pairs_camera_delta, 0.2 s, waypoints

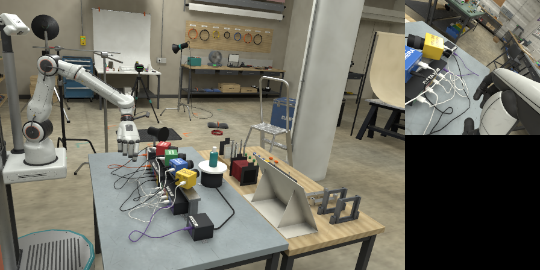R -356 124 1555, -8 95 31, 32 32 -89, 30, tips 23 31 157, 23 102 158, 9 61 106, -14 57 93, -30 55 85. Base. Camera 836, 8 -95 -31

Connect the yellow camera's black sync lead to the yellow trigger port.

done
